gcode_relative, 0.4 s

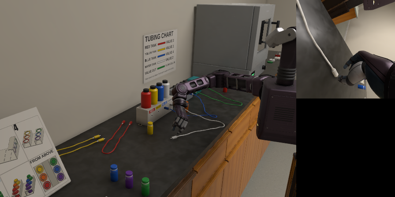R 473 -32 44, 35 42 -84, -77 64 0, 13, tips 12 21 105, 13 57 105, 5 36 62, -8 34 55, -18 33 50. Base. Camera 209 1151 653, 30 -89 -35, -95 -33 1

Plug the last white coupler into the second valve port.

G91 G1 X0.7 Y0.5 Z-26.7 A0.2 B0.0 C0.3 S12.7
